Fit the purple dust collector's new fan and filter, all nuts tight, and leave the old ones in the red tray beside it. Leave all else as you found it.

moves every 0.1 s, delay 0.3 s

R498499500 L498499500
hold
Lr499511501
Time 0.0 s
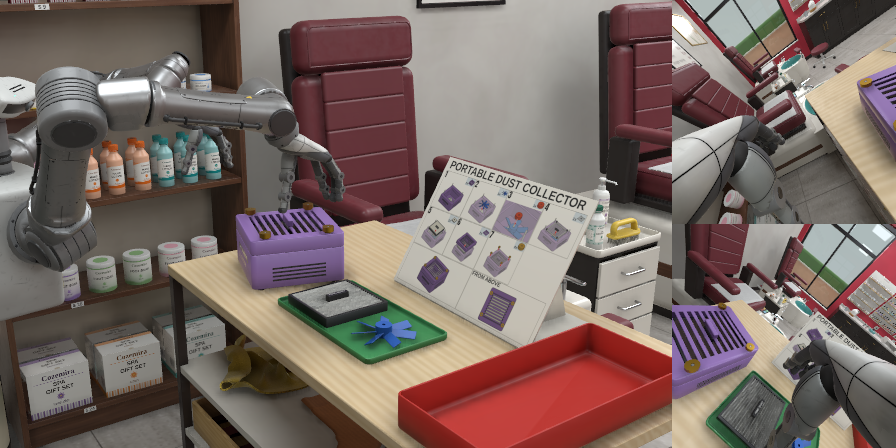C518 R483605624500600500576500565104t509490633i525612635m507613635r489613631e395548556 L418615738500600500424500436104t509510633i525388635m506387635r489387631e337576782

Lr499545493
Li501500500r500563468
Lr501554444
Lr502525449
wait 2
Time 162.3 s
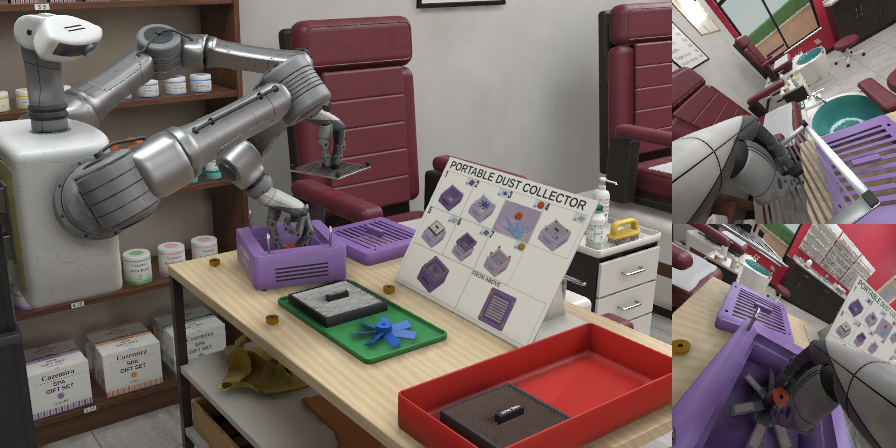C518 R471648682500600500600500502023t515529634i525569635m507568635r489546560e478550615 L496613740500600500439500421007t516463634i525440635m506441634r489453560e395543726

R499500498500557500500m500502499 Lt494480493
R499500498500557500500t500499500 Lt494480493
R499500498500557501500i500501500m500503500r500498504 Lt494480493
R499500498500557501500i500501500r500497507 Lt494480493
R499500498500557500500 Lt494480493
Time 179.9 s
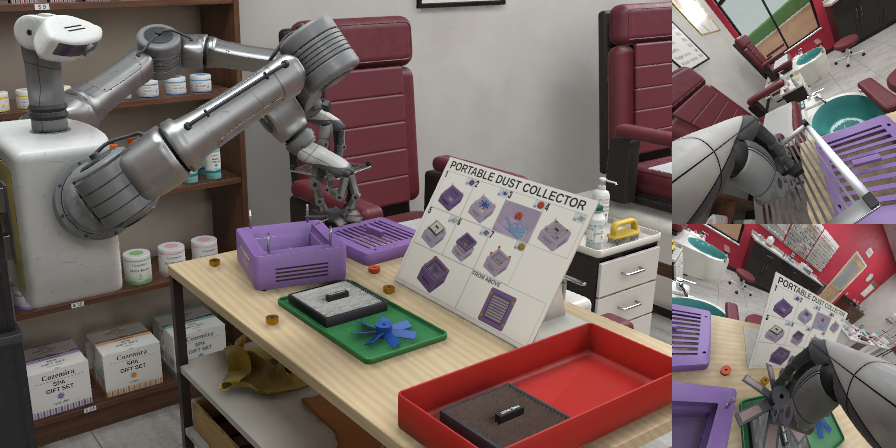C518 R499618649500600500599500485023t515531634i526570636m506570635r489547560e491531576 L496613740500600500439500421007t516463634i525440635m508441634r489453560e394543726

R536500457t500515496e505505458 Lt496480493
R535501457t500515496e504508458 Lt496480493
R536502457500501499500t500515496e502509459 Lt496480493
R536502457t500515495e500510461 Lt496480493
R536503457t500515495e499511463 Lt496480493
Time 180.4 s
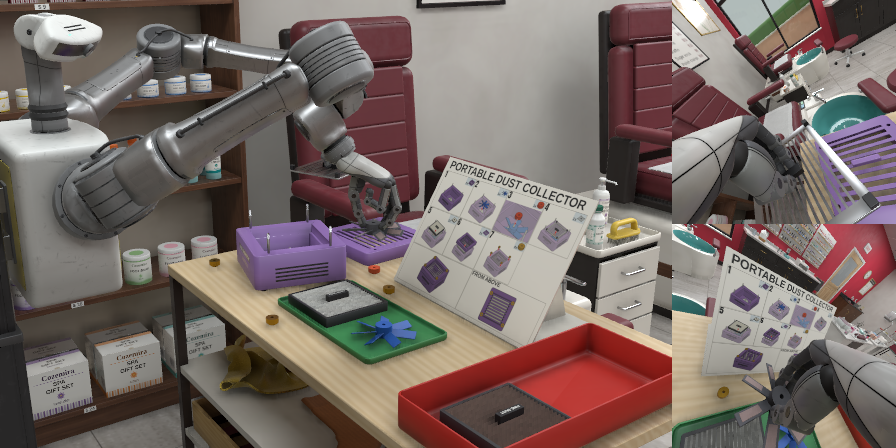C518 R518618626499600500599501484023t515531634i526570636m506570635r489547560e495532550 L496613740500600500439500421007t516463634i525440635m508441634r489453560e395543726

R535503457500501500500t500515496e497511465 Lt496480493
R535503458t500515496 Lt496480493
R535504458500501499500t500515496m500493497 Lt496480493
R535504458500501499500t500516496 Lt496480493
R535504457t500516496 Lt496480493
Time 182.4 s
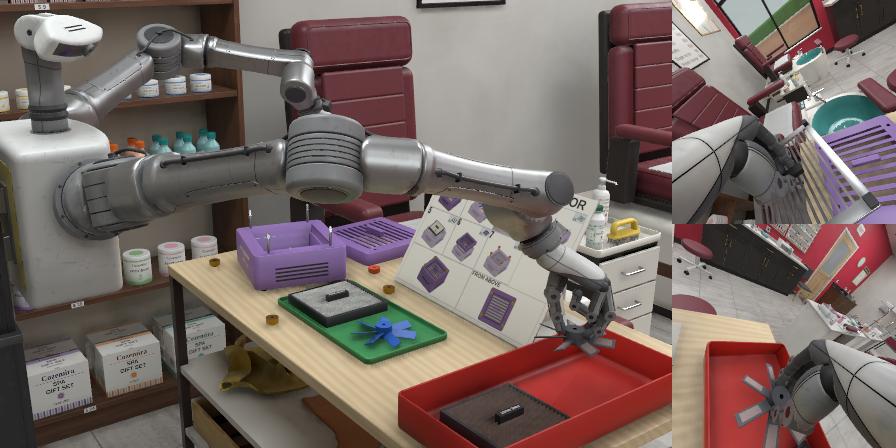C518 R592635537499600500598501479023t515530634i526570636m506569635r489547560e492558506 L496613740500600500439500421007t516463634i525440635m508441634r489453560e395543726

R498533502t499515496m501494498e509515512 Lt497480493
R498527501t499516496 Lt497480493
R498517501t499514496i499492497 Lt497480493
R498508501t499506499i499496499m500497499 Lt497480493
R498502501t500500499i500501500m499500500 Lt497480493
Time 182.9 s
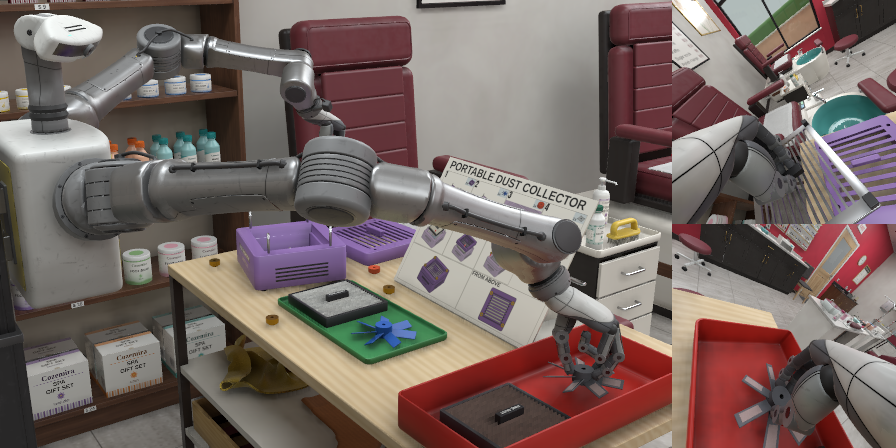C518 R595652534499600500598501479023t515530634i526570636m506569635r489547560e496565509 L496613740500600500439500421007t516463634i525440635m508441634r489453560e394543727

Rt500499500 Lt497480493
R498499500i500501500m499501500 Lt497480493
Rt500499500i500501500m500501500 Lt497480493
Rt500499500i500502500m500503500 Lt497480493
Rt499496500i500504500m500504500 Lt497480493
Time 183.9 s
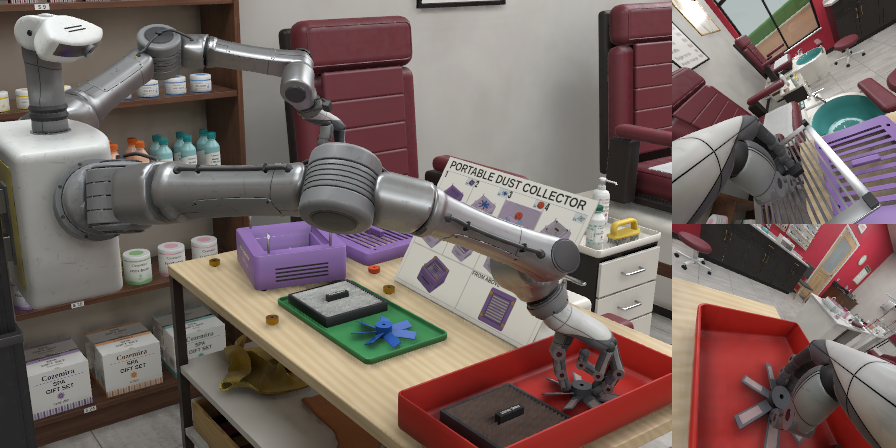C518 R595657534500600501598500479033t514525634i526575636m506574635r489547560e497568510 L496613740500600500439500421007t516463634i525440635m508441634r489453560e394543726

Rr500498505 Lt497480493
Lt497480493
R499497500 Lt497480493
R499493500 Lt497480493
R498488500t500498500i500501500m500501500 Lt497480493
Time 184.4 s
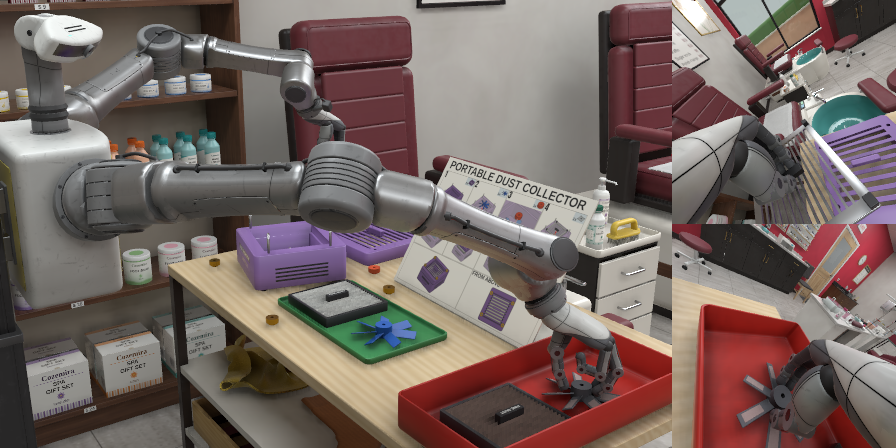C518 R594657535500600501598500479035t514526634i526576636m507576635r489544569e497567510 L496613740500600500439500421007t516463634i525440635m508441634r489453560e394543726

R496482501500499500500 Lt497480493
R494478503500497500500r500500501 Lt497480493
R488477508500495500500 Lt497480493
R482478514500493500500 Lt497480493
R472481521500491500500 Lt497480493
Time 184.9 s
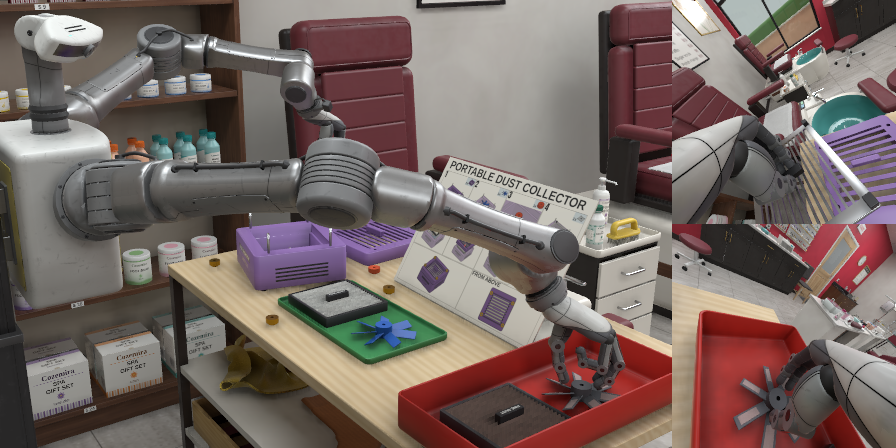C518 R594653535500600500598500479037t514524634i526577636m507577636r489543571e496565509 L496613740500600500439500421007t516463634i525440635m508441634r489453560e394543726

R464484526500490500500 Lt497480493
R459487530500489500500 Lt497480493
R457490532500488501500e491488492 Lt497480493
R456493532500488501500 Lt497480493
R456495533500488501500 Lt497480493
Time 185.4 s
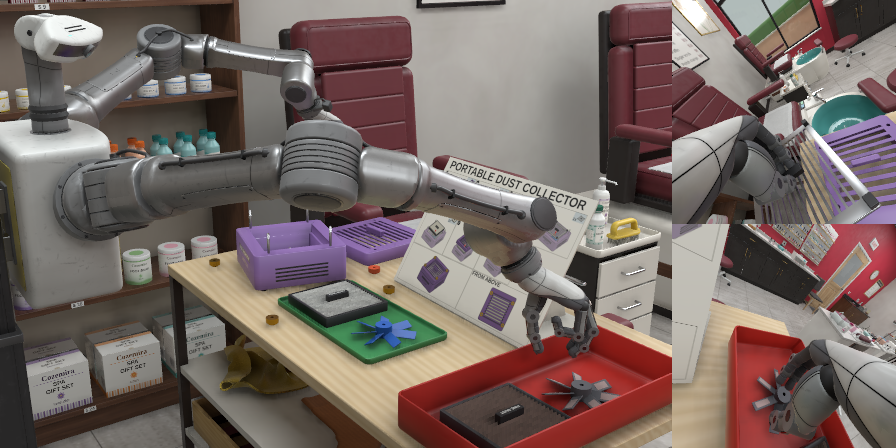C518 R583643543501600500600499493037t514524634i526577636m507577636r489543572e490557501 L496613740500600500439500421007t516463634i525440635m508441634r489453560e395543726

R456497532500488501500 Lt497480493
R456499532500487502500 Lt498480493
R456500532500488502500 Lt498480493
R455500533500488501500e502495505 Lt498480493
R455500534500488501500e504494508 Lt498480493i499508497
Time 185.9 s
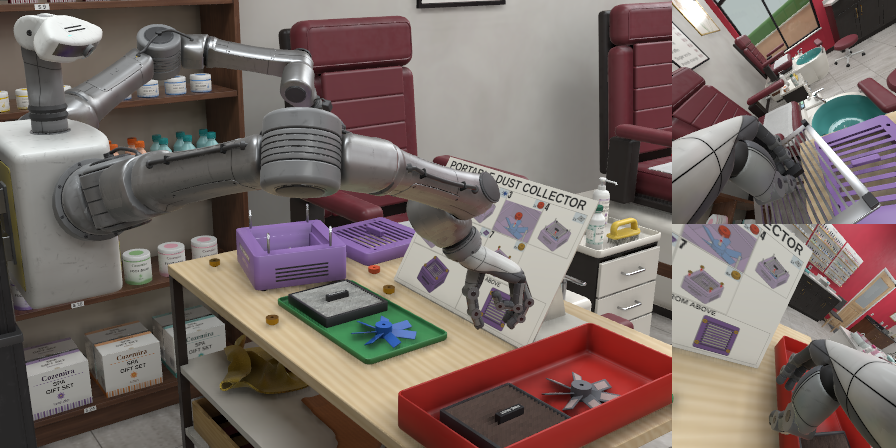C518 R562640561502600500599498515037t514524634i526577636m507577636r489543572e484552496 L496613740500600500439500421007t516463634i525440635m508441634r489453560e395543726

R456501533500488501500e506496510 Lt498480493
R457501532500488501500 Lt498480493
R457502531500488501500 Lt498480493i498507497
R461502528500489501500 Lt498480493
R467501524500491500500 Lt498480493
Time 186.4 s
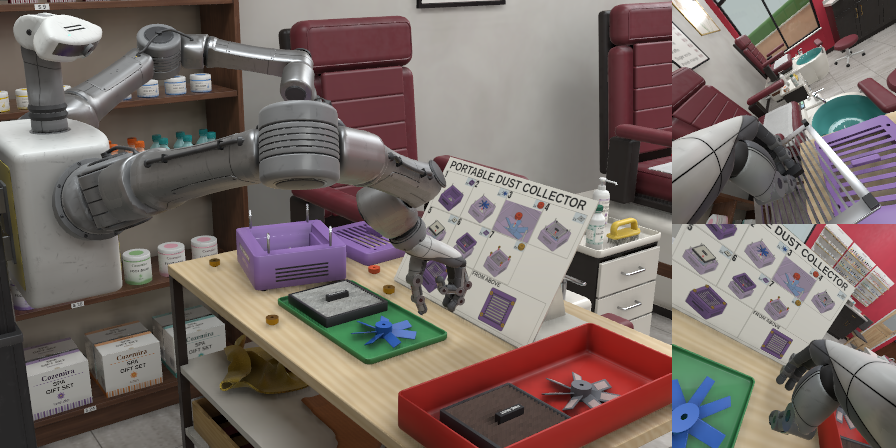C518 R539640578501600500593499536037t514524634i526577636m507577636r489543572e484550497 L496613740500600500439500421007t516463634i526440635m508440634r489453560e395543726

R476500517500493500500 Lt498480493
R485500511500496501500 Lt498480493
R492500505500498501500 Lt498480493m498511494
Lt498480493
Lt498480493
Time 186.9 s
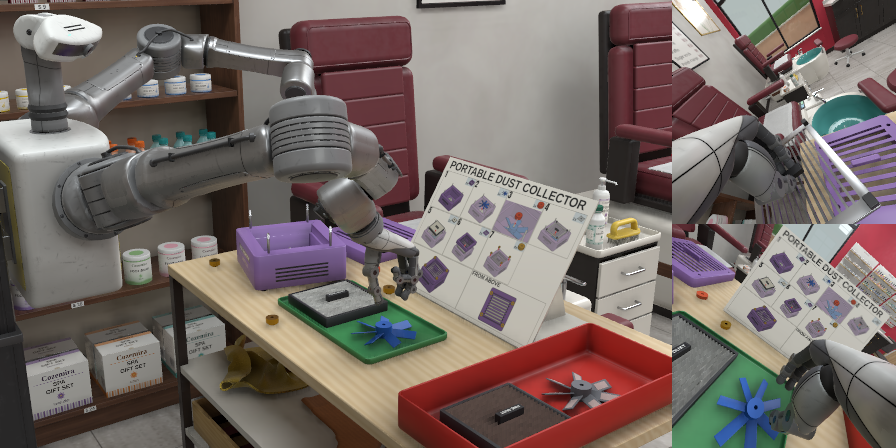C518 R521641592501600500585499552037t514524634i526577636m507577636r489543572e488550502 L496613740500600500439500421007t516463634i526440635m508441634r489453560e395543726

Lt498480493
Lt498480493
Lt498480493i499508497
R499499500 Lt498480493
Lt498480493
R499499500 Lt498480493
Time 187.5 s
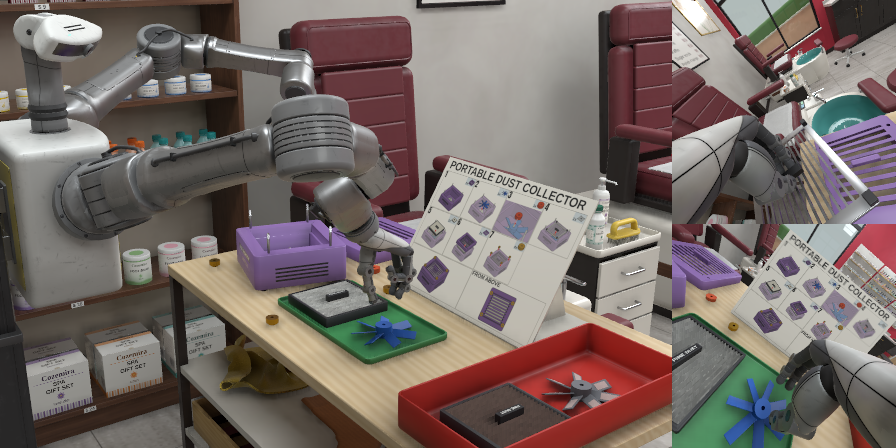C518 R520642594500600500584500554037t514524634i526577636m507577636r489543572e488550503 L496613740500600500439500421007t516463634i525440635m506441634r489453560e395543726

Lt498480493
Lt498480493
Lt498480493
R499500500 Lt498480493
R499501500500498500500 Lt498480493
R499502500500495499500e501499502 Lt498480493
R498505500500492499500 Lt498480493
R498509501501489500500 Lt498480493m500510495
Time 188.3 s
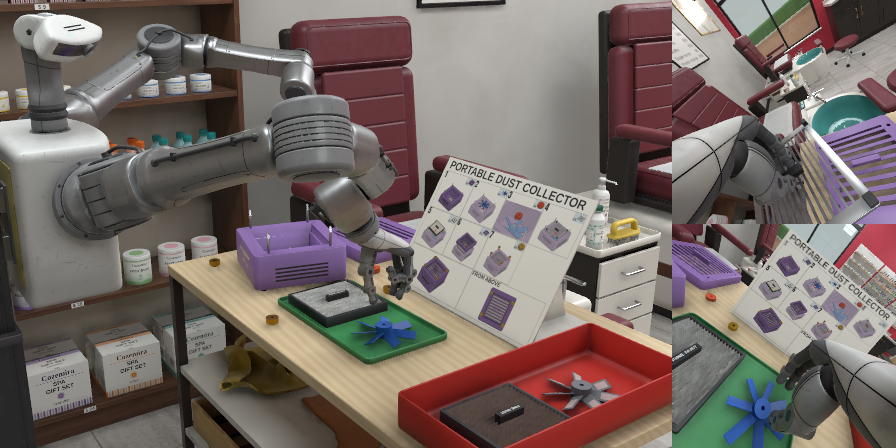C518 R520642594500600500584500554037t514524634i526577636m507577636r489543572e488550503 L496613740500600500439500421007t516463634i526440635m506441634r489453560e395543726

R498516500501486500500 Lt497480493
R498520500500488500500 Lt497480493
R498524500500493500500 Lt497480493
R498523500 Lt497480493
R499516500 Lt498480493
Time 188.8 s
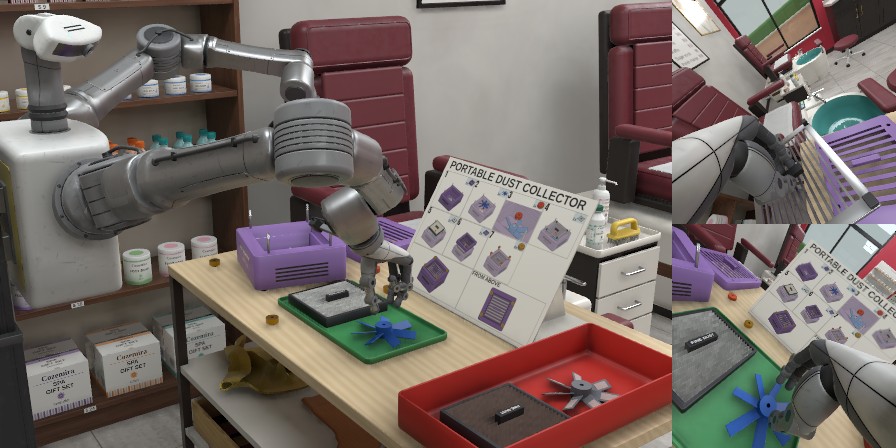C518 R520648594500600500572500569037t514524634i526577636m507577636r489543572e488551503 L496613740500600500439500421007t516463634i526440635m507441634r489453560e395543726

R499508500t500503501i500496500m500496500 Lt498480493
R498503500t501506501i500494500m500493500 Lt498480493
R498501500t501509500i500494500m500494500 Lt498480493
Rt501506500i500494500m500494500 Lt498480493
Rt500502499i500498499m500498499 Lt498480493
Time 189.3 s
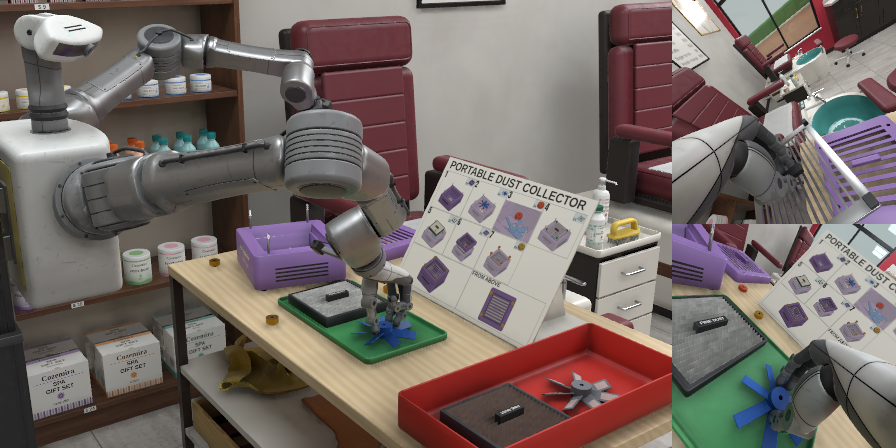C518 R520657594500600500570500572034t514525634i526575636m507575636r489543572e492555505 L496613740500600500439500421007t516463634i526440635m507440634r489453560e395543726

Rt501508498i499496499m500495498r500500498 Lt498480493
Rt501516496i499494498m499493497r500500497 Lt498480493
R499496500t502519495i499492498m499492497r500500497 Lt498480493
R499491500t501518495i499491498m499491497r500500497 Lt498480493
R498485501t501517495r500500497 Lt498480493
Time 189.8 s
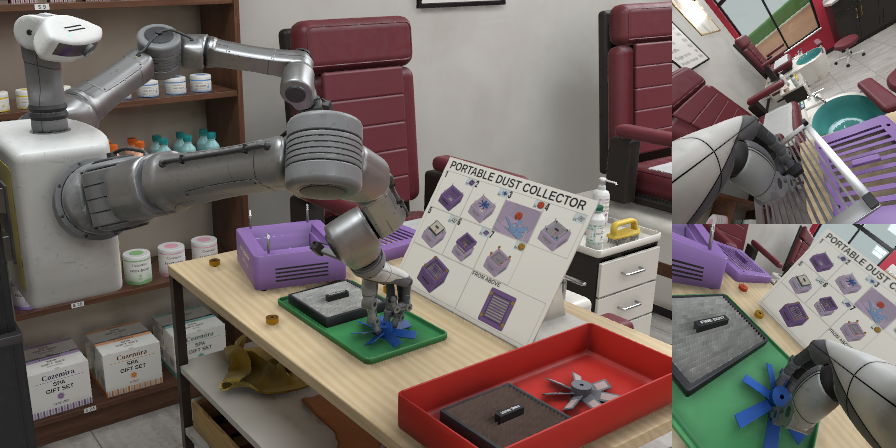C518 R519657594500600500570500572025t515529634i526570635m507570635r489543571e492556506 L496613740500600500439500421007t516463634i526440635m507440634r489453560e395543726

R495479504500501500500t501517495i498490497r500500497e497489502 Lt498480493
R492474511500503500500t501517495r500500497 Lt498480493
R486472522500505500500t501517495m500492497r500501497 Lt498480493
R481472532500505500500t501518495r500501497 Lt498480493
R476473539499506500500t501518495r500501497 Lt498480493
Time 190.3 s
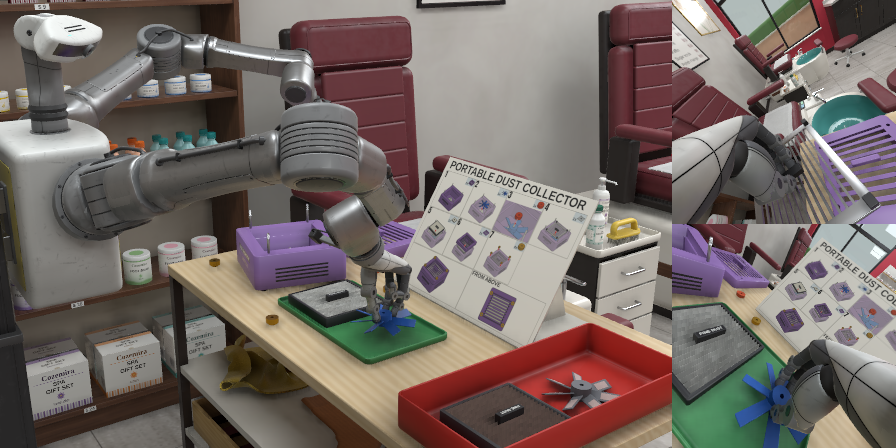C518 R519650595500600500571500571023t515531634i526570636m506570635r489544566e490553505 L496613740500600500439500421007t516463634i526440635m507440634r489453560e395543726

R474476543499507500500t501518495e515486546 Lt498480493
R473477546500507500500t501518495r500501498e514485553 Lt498480493
R473478546500506500500t501518495e511485555 Lt498480493i498508497
R472480545500506500500t501518495r500502499e508487557 Lt498480493
R472481545500506500500t500518495e504488559 Lt498480493
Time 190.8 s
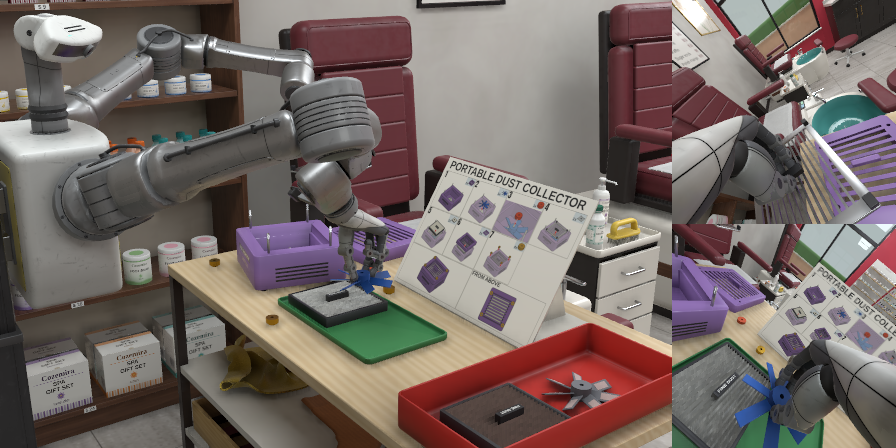C518 R508637614500600500578500562023t515531634i526570635m506569635r489545561e495546518 L496613740500600500439500421007t516463634i526440635m507440634r489453560e395543726

R472481546500507500500t500518495 Lt498480493
R472483546500507500500t500518495 Lt498480493
R472484547500506499500t500518495 Lt498480493
R472486547500506499500t500518495 Lt498480493
R472489547501506500500t500518495e485495559 Lt498480493
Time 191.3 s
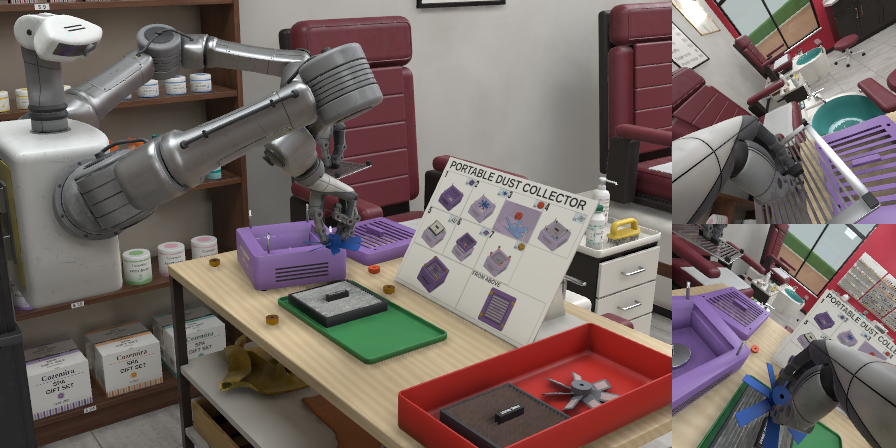C518 R495626639500600500585500552023t515531634i526570635m506569635r489547560e498538548 L496613740500600500439500421007t516463634i526440635m507441634r489453560e395543726

R472493546501506500500t500518495 Lt498480493
R473497545501506500500t500518494 Lt498480493
R475503542500506500500t500518494 Lt498480493
R478509536500506500500t500518495 Lt498480493
R483516527501505499500t499518495 Lt498480493
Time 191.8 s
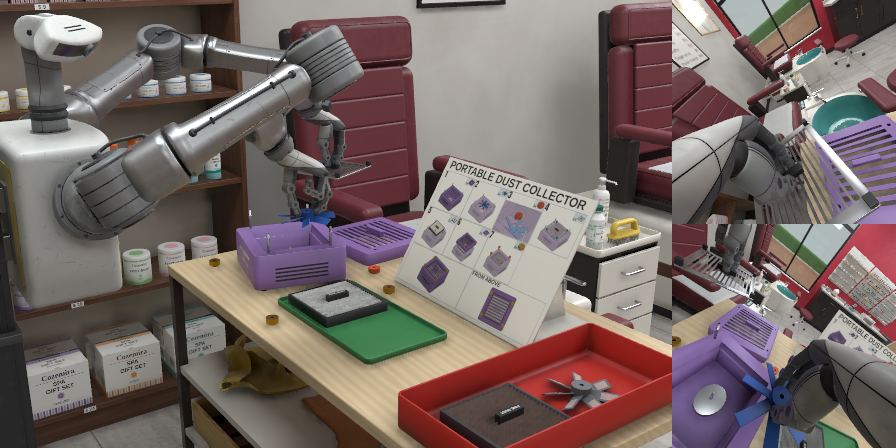C518 R480621665500600500591500542023t515531634i526570635m506569635r489547560e492535579 L496613740500600500439500421007t516463634i526440635m507441634r489453560e395543726

R488522518501504499500t499518495 Lt498480493
R493527511501503500500t499518495 Lt498480494
R496531505501503500500t499518495 Lt498480494
R498529501t499518495 Lt498480493
R499522499t499518495 Lt498480493
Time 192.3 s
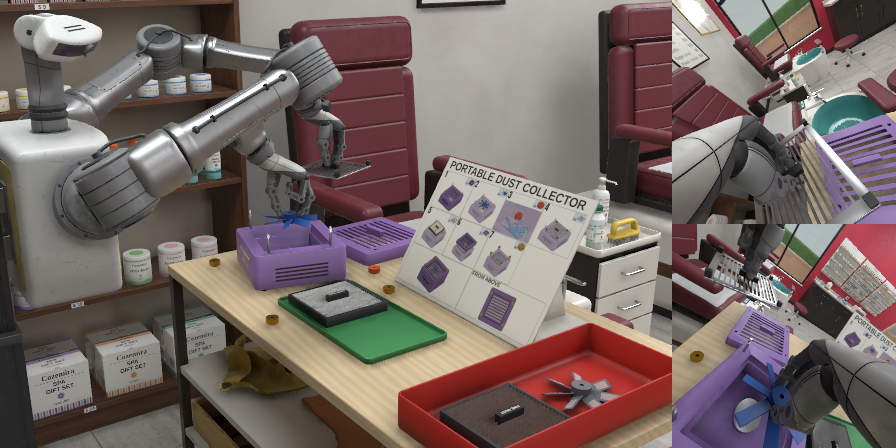C518 R472630681500600499595500533023t515531634i526570635m506569635r489547560e484541602 L496613740500600500439500421007t516463634i526440635m507441634r489453560e395543726

R500512498t499518495 Lt498480493
R499504498t499518495 Lt498480493
Rt499518495 Lt498480493
Rt499518495 Lt498480493
Rt499518495 Lt498480493
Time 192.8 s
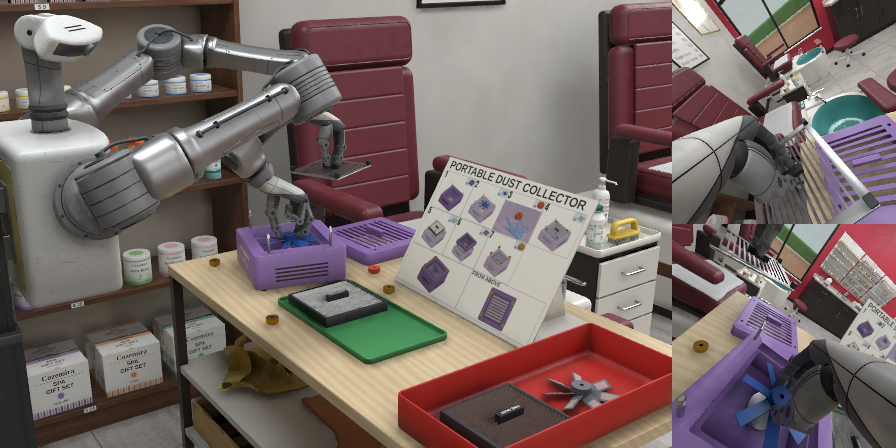C518 R471641682500600500595500531023t515531634i526570635m506569635r489547560e484549608 L496613740500600500439500421007t516463634i526440635m507440634r489453560e395543726

Rt498518495 Lt498480493
Rt498518495 Lt498480493
R501499497t498518495 Lt498480493
Rt498518495 Lt498480493
Rt498518495 Lt498480493
Rt498518495 Lt498480493
Rt498517495 Lt498480493
Rt498517495 Lt498480493
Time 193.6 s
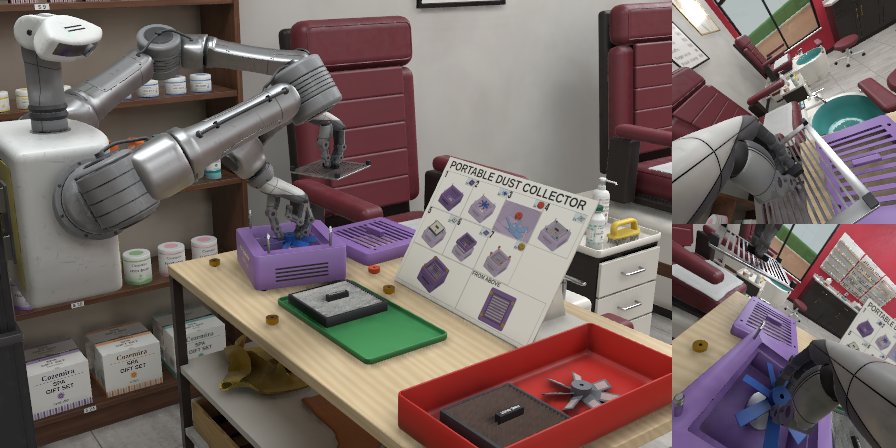C518 R471641682500600500595500531023t515530634i526570635m506569635r489547560e484549608 L496613740500600500439500421007t516463634i526440635m507440634r489453560e395543726

R499501499t498518495 Lt498480493
R499502499t498518495 Lt498480493
R499503499t497517495 Lt498480493
R499504499t497517495 Lt498480493
R499504499t497517495 Lt498480493
R500504498t497518495 Lt498480493
R500505498t497518495 Lt498480493
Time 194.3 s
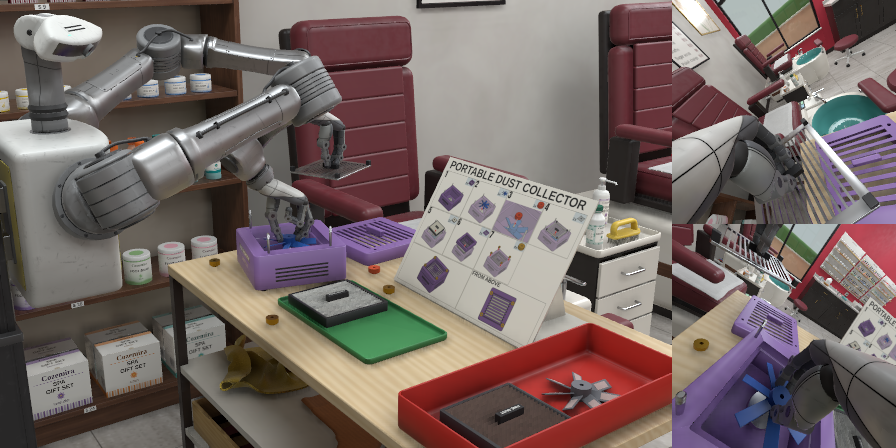C518 R471643682500600500595500531023t515530634i526570635m506569635r489547560e484550608 L496613740500600500439500421007t516463634i526440635m507440634r489453560e395543726

R500505498t497517495 Lt498480493
R500505499t497517495 Lt498480493
R499505499t497517495 Lt498480493
R499505499t497518495 Lt498480493
R499505498t497517495 Lt498480493
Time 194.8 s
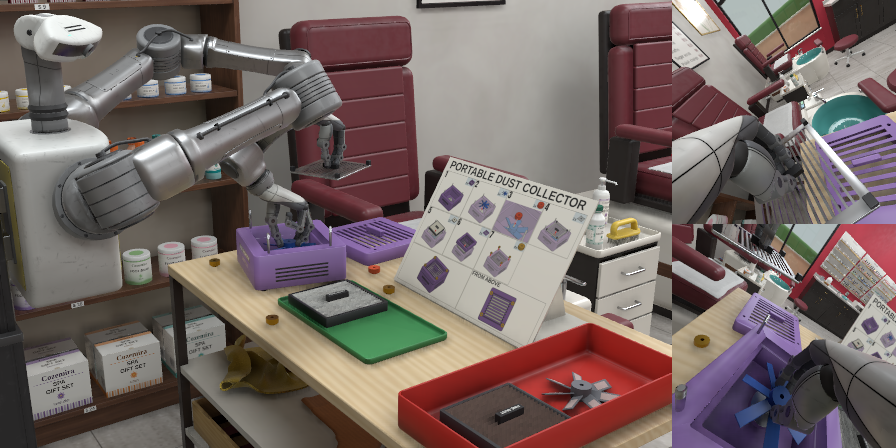C518 R471646682500600500595500531023t515530634i526570635m506569635r489547560e484551609 L496613740500600500439500421007t516463634i526440635m507440634r489453560e395543726

R499505498t497518495 Lt498480493
R500504499t496517495 Lt498480493
R500504499t496517495 Lt498480493
R499505499t496517495 Lt498480493
R499505499t496517495 Lt498480493
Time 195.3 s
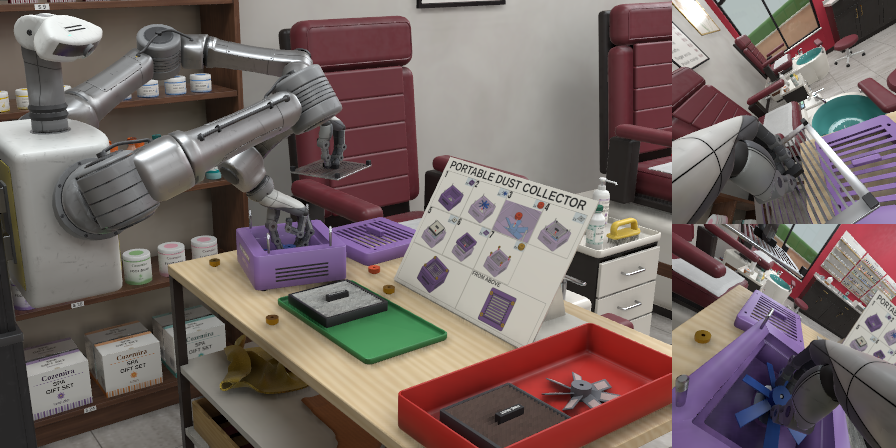C518 R471649682500600500595500531023t515530634i526570635m506569635r489547560e484554610 L496613740500600500439500421007t516463634i526440635m507440634r489453560e395543726

R499505499t496517495 Lt498480493
R499504498t496517495 Lt498480493
R499503498t496517495 Lt498480493
R499502499t496517495 Lt498480493
Rt496517495 Lt498480493
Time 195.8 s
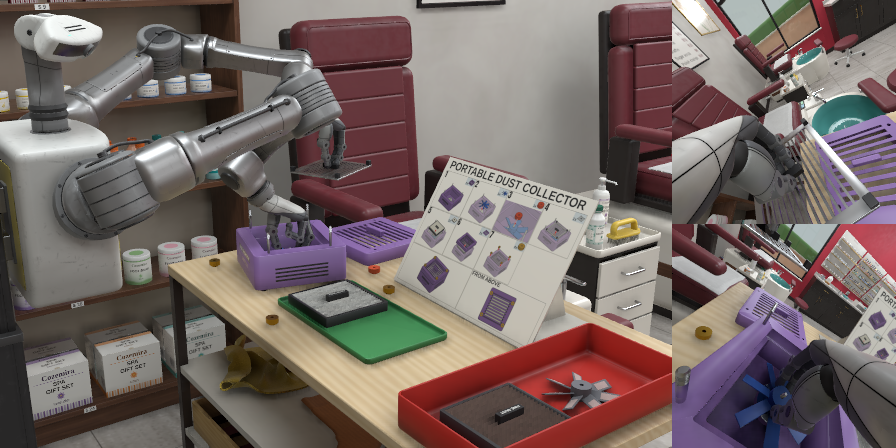C518 R471652682500600500595500531023t515530634i526570635m506569635r489547560e484556611 L496613740500600500439500421007t516463634i526440635m507440634r489453560e395543726

Rt496517495 Lt498480493
Rt495517495 Lt499480493
Rt496514496i499493498m500494498 Lt499480493
Rt498505499i500497499m500498499 Lt499480493
R500499499t500499500i500501500m500501500 Lt499480493
Lt499480493
R499498499t500499500i500501500m500501500 Lt499480493
R499494498i500501500 Lt499480493
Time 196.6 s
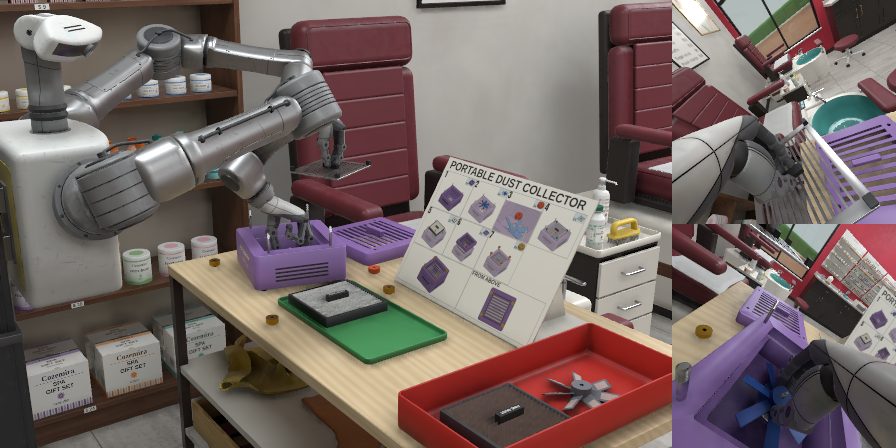C518 R471653682500600500595500531024t515530634i526570635m506570635r489547560e484556611 L496613740500600500439500421007t516463634i526440635m507440634r489453560e395543726

R500488498t500499500m500501500 Lt499480493
R501479498500502500500t499496500i500504500m500504500 Lt499480493
R504471498500503500500m500505500r500498505 Lt499480493
R509470498500504500500 Lt499480493
R516474497500504501500t500499500r500499506 Lt499480493
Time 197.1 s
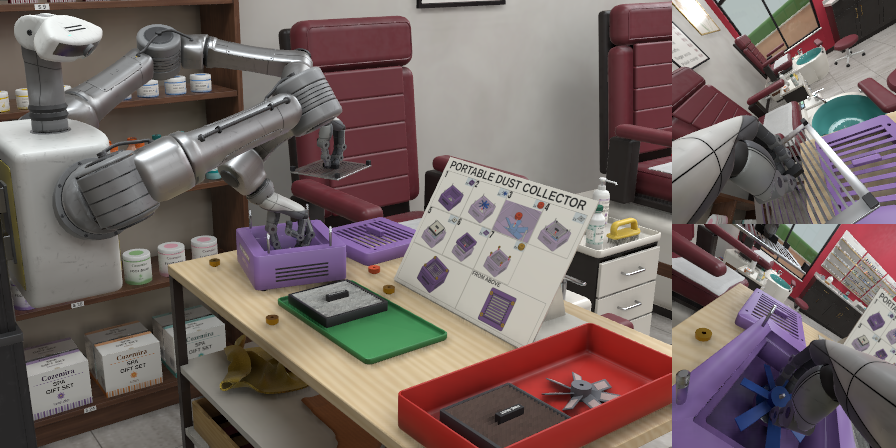C518 R471650682500600500595500530028t515528634i526572635m506572635r489547560e484555610 L496613740500600500439500421007t516463634i526440635m507440634r489453560e395543726

R525478496500505500500r500499506 Lt499479493
R533483495500506500500i500501500r500499505 Lt499479493
R542490495500506500500r500499504 Lt499479493
R549495494500507500500e512505485 Lt499480493i498509497
R553501493500507500500e511507487 Lt499480492
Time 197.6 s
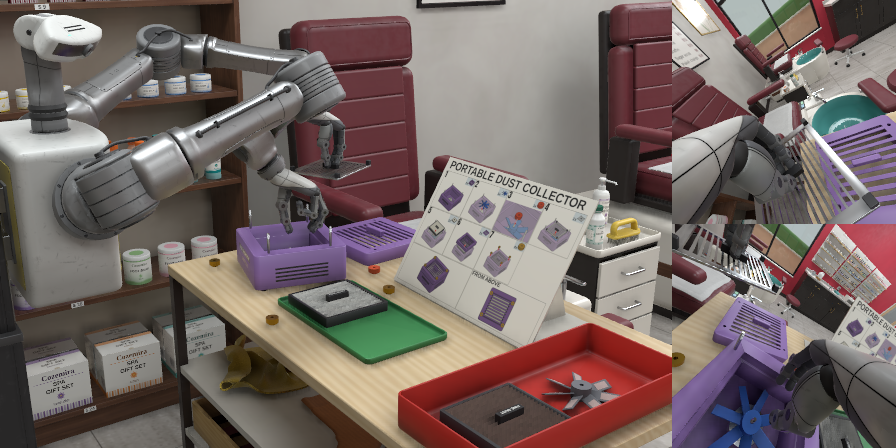C518 R480636681500600500597500523036t514525634i526576635m506577635r489544568e485547604 L496613740500600500439500421007t516463635i526440635m507440634r489453560e395543726

R552505493501507500500e511513490 Lt499480493
R547510494501507499500 Lt499479493
R542514495501507499500 Lt499479493
R531518496500505499500 Lt499479493
R520520496500504499500 Lt499479493
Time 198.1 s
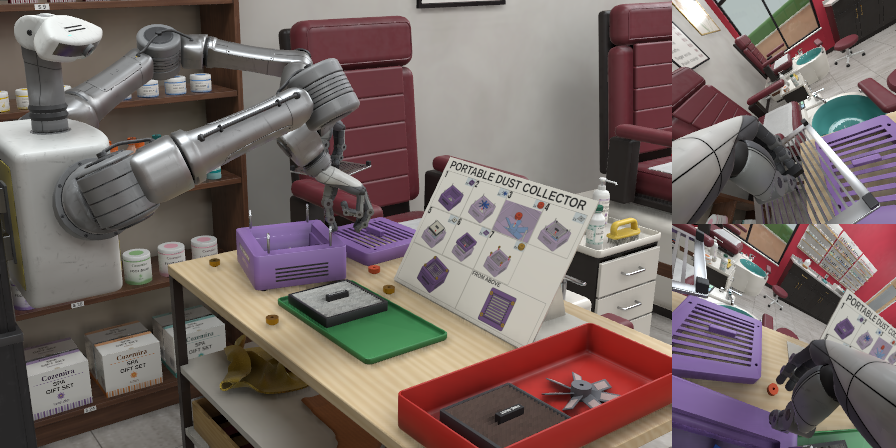C518 R506636678499600500600501510036t514525634i526577636m506577635r489544571e491549596 L496613740500600500439500421007t516463634i526440635m507440634r489453560e394543726

R510518497501503499500 Lt499479493
R504513499501502499500 Lt499479492
R501507499 Lt499479492
Lt499479492
Lt499480493
